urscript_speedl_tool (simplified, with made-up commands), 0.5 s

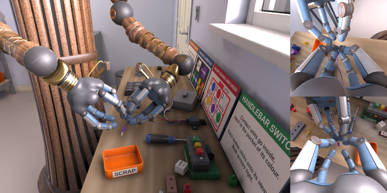R -104 356 602, 62 75 23, -25 47 -85, 38, tips 0 -29 179, 29 1 179, -1 29 179, -29 1 179. L -56 376 620, -70 53 -48, -68 -28 68, 6, tips 0 12 179, 14 0 179, 0 -13 179, -14 0 179. Base. Camera 1275, -1 43 90, 100 1 0

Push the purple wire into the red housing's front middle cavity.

right: speedl(in_tool([-0.045, 0.045, -0.076, 0.00, 0.00, 0.00]), a=5)
right: rq_move(207)
right: set_thumb([0.000, 0.002, 0.000])
right: set_index([-0.002, -0.002, 0.000])
right: set_middle([0.000, 0.000, 0.000])
right: set_ring([0.002, -0.002, 0.000])
left: speedl(in_tool([0.012, 0.013, 0.025, 0.00, 0.00, 0.00]), a=5)
left: rq_move(249)
left: set_thumb([0.000, 0.000, 0.000])
left: set_index([0.000, 0.000, 0.000])
left: set_middle([0.000, 0.000, 0.000])
left: set_ring([0.000, 0.000, 0.000])
set_base([0.000, 0.000, 0.000])
